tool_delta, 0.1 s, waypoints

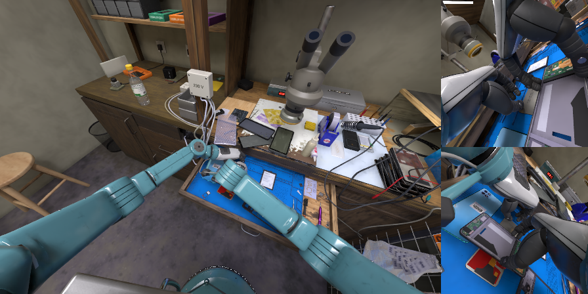R 64 554 300, -3 100 -4, 50 5 86, 58, tips 15 12 124, 22 82 126, 4 86 125. L 82 562 387, 42 90 9, -89 43 -18, 11, tips 15 -34 124, 21 -60 125, 4 -60 125. Base. Camera 586, 0 75 66, 100 0 0

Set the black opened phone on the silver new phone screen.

R501499505498500501480t501513499i500487499m500492499 L500508508499500500521t496520502i500500500m500500500 B500500500
